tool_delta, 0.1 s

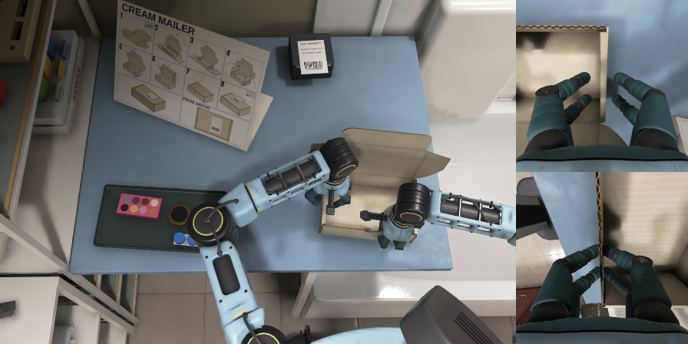R 326 1253 396, 0 100 -1, 13 1 99, 0, tips 19 -6 130, 19 6 130, -19 7 130, -19 -6 130. L 172 1221 489, 0 100 0, -99 0 12, 31, tips 18 24 131, 19 -24 131, -19 -24 131, -19 23 131. Base. Camera 2159, 0 91 41, 100 0 0

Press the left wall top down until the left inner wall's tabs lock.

R500500503500500500500t500519490i500469479m500472481r500531478 L499502480500500500501t500500500i500500500m500501500r500500500 B500500500
